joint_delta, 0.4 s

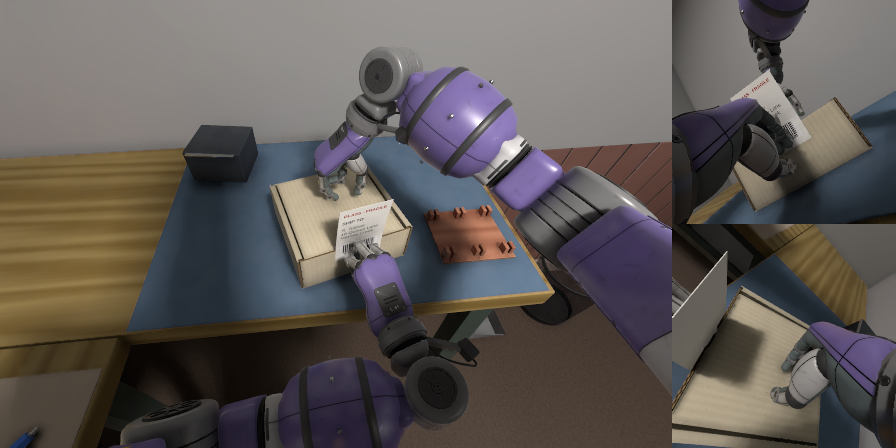R joints 72 24 -51 78 72 -88 -50, 519 -86 106, 9 -23 -97, 2 97 -23, 15, tips 15 26 124, 14 70 126, 7 43 74, -10 40 66. L joints 36 -2 -86 93 -66 -102 84, 387 -96 59, 77 19 -61, -60 -15 -79, 16, tips 15 -31 124, 24 -63 125, 6 -61 125, -10 -40 66. Torso joints 524. Base. Camera 99 -10 494, 66 -9 -75, -13 -99 0

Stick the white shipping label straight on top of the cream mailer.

R471551493599514499547499t500500500i500499500m500500501r500500500 L501500502500502501500501t500500500i500500500m500497501r500500500
